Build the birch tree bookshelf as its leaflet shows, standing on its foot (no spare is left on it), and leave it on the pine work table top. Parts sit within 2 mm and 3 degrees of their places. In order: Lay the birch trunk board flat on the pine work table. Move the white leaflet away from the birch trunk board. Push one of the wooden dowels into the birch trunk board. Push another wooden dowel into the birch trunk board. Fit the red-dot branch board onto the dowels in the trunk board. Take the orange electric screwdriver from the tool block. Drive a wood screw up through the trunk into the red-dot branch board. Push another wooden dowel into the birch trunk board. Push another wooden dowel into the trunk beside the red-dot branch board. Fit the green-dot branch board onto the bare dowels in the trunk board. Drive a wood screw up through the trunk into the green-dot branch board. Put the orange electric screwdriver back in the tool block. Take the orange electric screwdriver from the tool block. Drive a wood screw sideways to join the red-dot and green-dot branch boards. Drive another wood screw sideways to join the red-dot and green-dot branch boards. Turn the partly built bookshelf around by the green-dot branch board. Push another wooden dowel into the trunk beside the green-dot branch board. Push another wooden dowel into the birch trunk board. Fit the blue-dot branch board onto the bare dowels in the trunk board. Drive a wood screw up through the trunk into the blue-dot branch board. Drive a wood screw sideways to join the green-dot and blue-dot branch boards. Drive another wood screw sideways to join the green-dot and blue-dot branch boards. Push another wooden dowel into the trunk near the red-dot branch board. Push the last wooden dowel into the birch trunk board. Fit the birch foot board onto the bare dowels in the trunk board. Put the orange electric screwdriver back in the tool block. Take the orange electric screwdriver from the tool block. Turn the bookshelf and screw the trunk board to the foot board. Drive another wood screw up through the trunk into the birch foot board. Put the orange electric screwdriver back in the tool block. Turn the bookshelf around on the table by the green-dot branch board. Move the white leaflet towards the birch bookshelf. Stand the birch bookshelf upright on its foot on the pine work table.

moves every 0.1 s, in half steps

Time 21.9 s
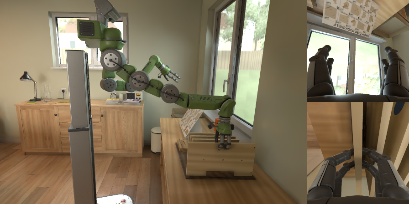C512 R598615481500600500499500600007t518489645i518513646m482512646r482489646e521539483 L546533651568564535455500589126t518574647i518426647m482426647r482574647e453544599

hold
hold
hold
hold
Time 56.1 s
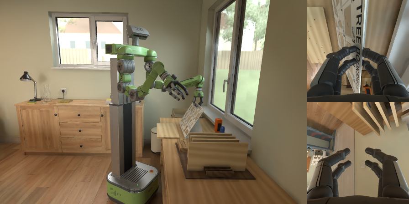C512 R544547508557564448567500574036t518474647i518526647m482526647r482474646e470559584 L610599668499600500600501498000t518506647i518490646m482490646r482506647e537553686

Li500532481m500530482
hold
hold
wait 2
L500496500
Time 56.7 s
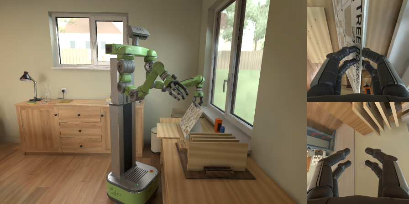C512 R544547508557564448567500574036t518474647i518526647m482526647r482474646e470559584 L610599668499600500600501498000t518505646i518490646m482490646r482505646e537552686

hold
hold
hold
L498492500
L498484500
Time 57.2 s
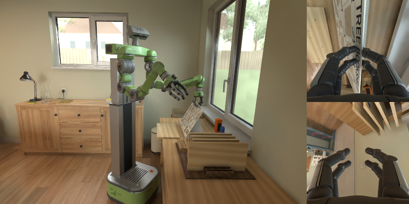C512 R544547509557564448567500574036t518474647i518526647m482526647r482474646e470559584 L610598668499600500600501498000t518505646i518490647m482490646r482505646e537552686

L498476500
L498470502
L498464502
L500460502
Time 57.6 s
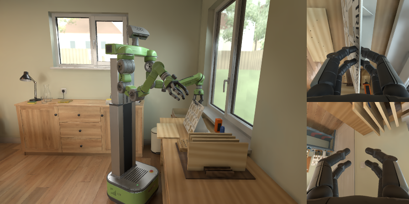C512 R544547508557564448567500574036t518474647i518526647m482526647r482474646e470559584 L610592668500600500600500498000t518504646i518490646m482491646r482505646e537549686

L502464502
L506470502500498500500
L514484502t500481489i500533481m500530482
L526500504500498500500
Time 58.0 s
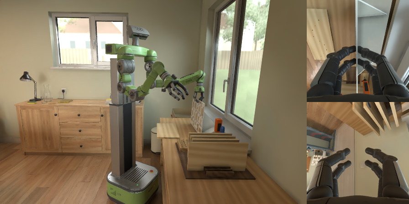C512 R544547509557564448567500574036t518474647i518526647m482526647r482474646e470559584 L611587668500600500600500499000t518503645i518490647m482491646r482504645e539545686

L538512504
L550512500
L556510500i500533480r500473483
L560508500
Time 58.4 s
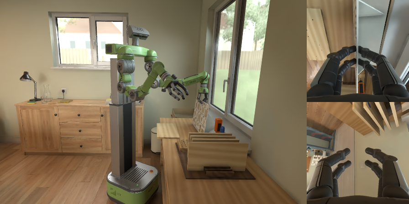C512 R544547509557564448567500574036t518474647i518526647m482526647r482474646e470559584 L622590668499600500600501499000t518503646i518490647m482491646r482504645e549544685

L560510500
L560512500
L560516500
L558520500
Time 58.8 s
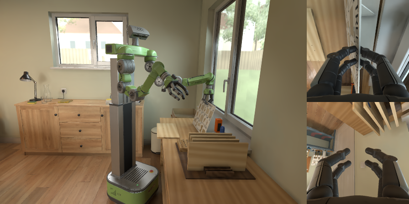C512 R544547509557564448567500574036t518474647i518526647m482526647r482474646e470559584 L635593668498600500600502499000t518504646i518491647m482491646r482505646e561540683

R500500500 L554522500
L548522500
L536518500i500532481r500471481
L522514500
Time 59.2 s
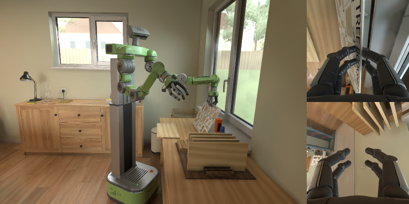C512 R544548508557564448567500574036t518474647i518526647m482526647r482474646e470559584 L646597668498600500600502499000t519505647i518491647m482492646r482506647e570533682

hold
hold
L498502500t500478487m500528483r500469480
hold
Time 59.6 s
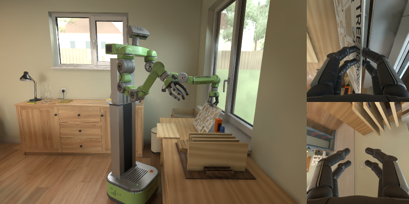C512 R544548508557564448567500574036t518474647i518526647m482526647r482474646e470559584 L647598668498600500600502500000t519506647i518491646m482492646r482506647e572532682

Lt500483491i500525487m500522488r500476486
Lt500494497i500509496m500508496r500491496
Lt500501500i500499500m500499500r500501500
Lt500501500r500501500
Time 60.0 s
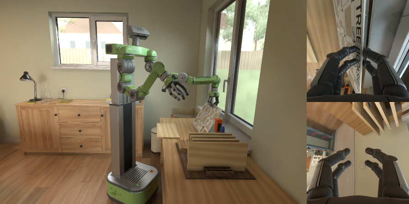C512 R544548508557564448567500574036t518474647i518526647m482526647r482474646e470559584 L647598668499600500600501499002t519508647i518490646m482491646r482508647e572532682

Lt500501499i500498500m500498500r500501499
Lt500501499i500497500m500497500r500501499
Lt500506499i500494500m500493500r500505499
Lt500513499i500488500m500488501r500512499
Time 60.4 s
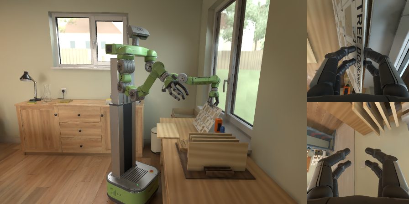C512 R544548509557564448567500574036t518474647i518526647m482526647r482474646e470559584 L647598668500600500600500499007t519510647i518487646m482488646r482511647e571533682

Lt500519499i500485500m500483501r500519499
Lt500517500i500483500m500482501r500523498
Lt500510500i500490500m500488500r500513500
Lm500495500r500505501
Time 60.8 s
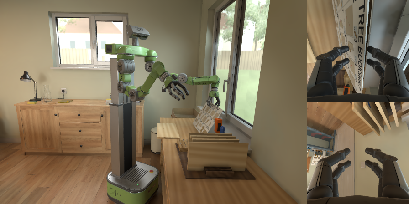C512 R544548508557564448567500574036t518474647i518526647m482526647r482474646e470559584 L647598668500600500600500499043t518530646i518471647m482470647r482532645e571533682

L496496500m500501500r500498501
L496486500m500501500
L496476500m500501500
L496464500
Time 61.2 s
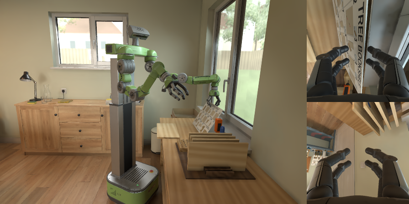C512 R544548508557564448567500574036t518474647i518526647m482526647r482474646e470559584 L647595668500600500600500499045t518530646i518470646m482470647r482530646e571532682

L496460502
L496458502
L496464500
L496472500
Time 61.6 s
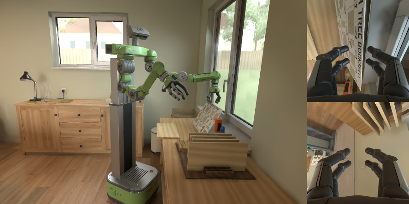C512 R544548508557564448567500574036t518474647i518526647m482526647r482474646e470559584 L647588668500600500600500499045t518530646i518470646m482470647r482530646e571529682

L496480502
L496488502
hold
L496498500
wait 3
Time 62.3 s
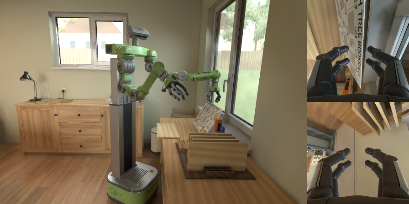C512 R544548508557564448567500574036t518474647i518526647m482526647r482474646e470559584 L647586668500600500600500499045t518530646i518470646m482470647r482530646e571527682

L494498500
hold
L494498500
hold
hold
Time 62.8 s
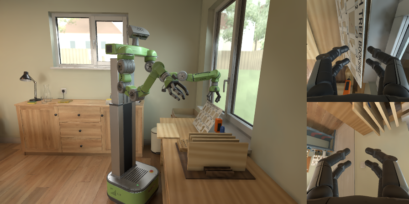C512 R544548508557564448567500574036t518474647i518526647m482526647r482474646e470559584 L647586668500600500600500499045t518530646i518470646m482470647r482530646e571527682

L496498502
Lt500502501i500498501m500498501r500502501
Lt500512504i500488503m500488503r500513503
Lt500525504i500472503m500472503r500528503
Lt500537500i500463500m500462500r500538500
Li500467497m500467497r500532497
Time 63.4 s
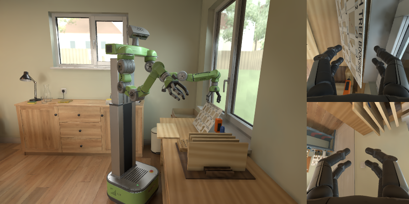C512 R544548508557564448567500574036t518474647i518526647m482526647r482474646e470559584 L647586668500600500600500499093t519554651i518446650m482446650r482554650e571527682

Lt500520496
Lt500509498
Lr500503499
Lt500501500
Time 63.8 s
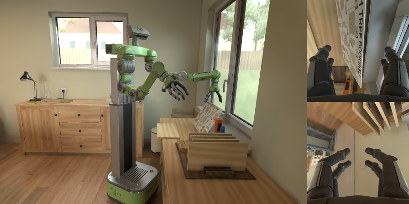C512 R544548508557564448567500574036t518474647i518526647m482526647r482474646e470559584 L647586668500600500600500499126t519575647i518426647m482426647r482573647e571527682

hold
L484500492500496500500t500493500i500506500m500505500r500494500
L466500476500490500500t500488500i500511500m500511500r500489500
L444502458500486500500i500511500m500511500r500488500
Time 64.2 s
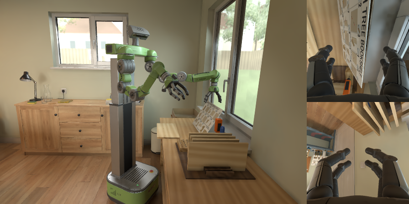C512 R544548509557564448567500574036t518474647i518526647m482526647r482474646e470559584 L644586666500600500600500503121t519568647i518432647m482431647r482568647e568530681

L428504444500482500500t500491499i500511499m500510499r500489499
L418510438500478500500t500494500i500511500m500511500r500489500
L416514434498476500500t500494500i500511500m500511500r500489500e442540476
L418520432498476502500t500494500i500512500m500512500r500488500e446536476
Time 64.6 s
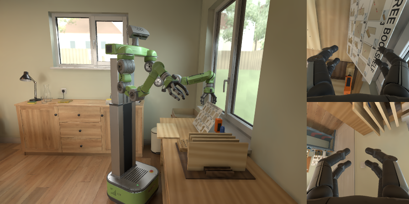C512 R544548508557564448567500574036t518474647i518526647m482526647r482474646e470559584 L629588653502600500598498518097t519558647i518445647m482445647r482554647e555538677

R498498502e502500500 L422528432498476502500t500494500i500512499m500511500r500488498e450526478
L426536432498476502500t500493499i500512494m500511495r500488493
L428544434500476502500t500492499i500512488m500512490r500487487
L430548436498476502500t500491499i500512485m500512485r500488486
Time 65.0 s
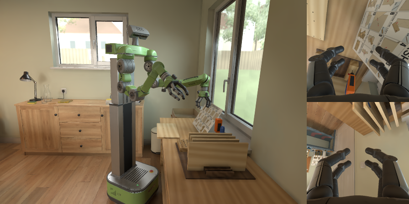C512 R544548508557564448567500574036t518474647i518526647m482526647r482474646e470559584 L613595639502600499594499535072t519549646i518461641m482460643r482538640e544544673

L434552438498476500500t500491495i500511489m500511488r500489490
L434558440498478500500t500491492i500511495m500511493r500490496
L434558442498478500500t500490488i500510498m500511497r500490498
L434560444498478500500t500488488i500512499m500511499r500488499
